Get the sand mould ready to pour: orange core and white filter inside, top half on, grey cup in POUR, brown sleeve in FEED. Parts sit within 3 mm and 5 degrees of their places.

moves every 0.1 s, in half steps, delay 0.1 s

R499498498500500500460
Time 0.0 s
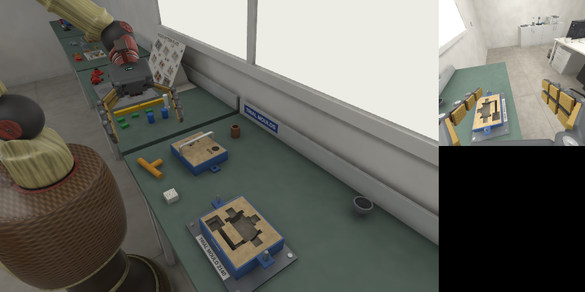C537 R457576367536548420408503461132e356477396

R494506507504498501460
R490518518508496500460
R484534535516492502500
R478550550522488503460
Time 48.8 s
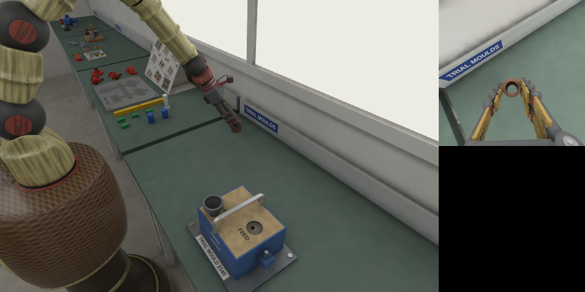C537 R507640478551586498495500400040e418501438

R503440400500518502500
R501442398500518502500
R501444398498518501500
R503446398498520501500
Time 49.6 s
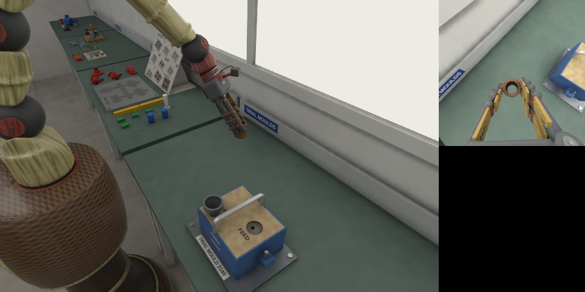C537 R509618435546588486470501405040e407485416

R502458394500518502500
R501460391498518501500
R501466389498518501500
R501468389500518502500
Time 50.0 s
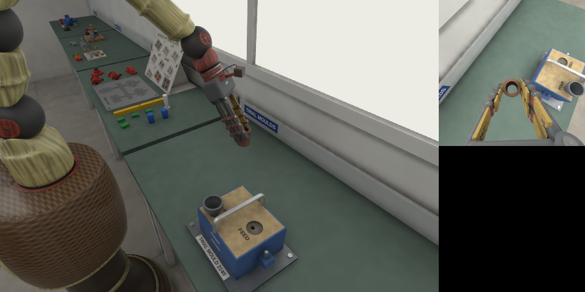C537 R510610413542589481458501409040e403481407

R501474389500518502500
R502478387500518502500
R502488387500520502500
R502496387500520500500
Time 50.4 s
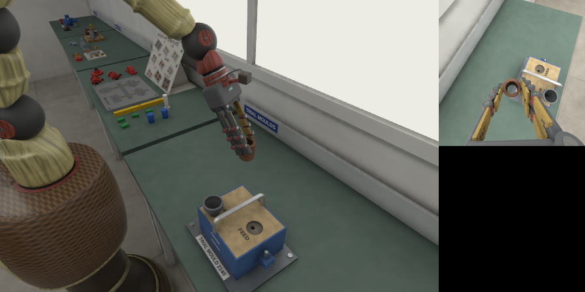C537 R511605389538590476447500415040e402480399

R501510389498518500500
R500524393498518501500
R500548403500518502500
R501566418500518500500
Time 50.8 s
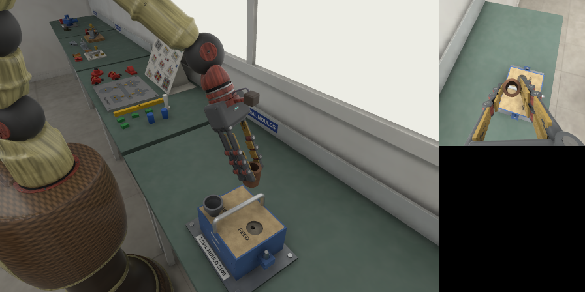C537 R512608366533590472436500423040e406482392

R499578444500516500500
R497576469500512500500
R497560487498508500500
R496544499
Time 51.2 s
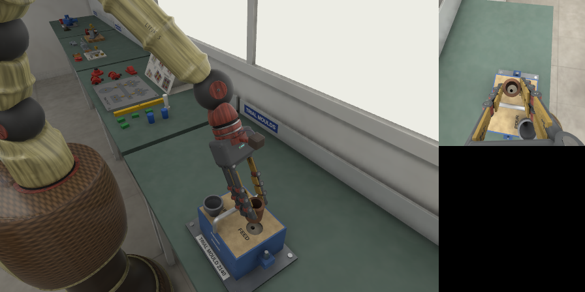C537 R513623352529591469427500431040e417489386

R497522503500502500500
hold
hold
hold
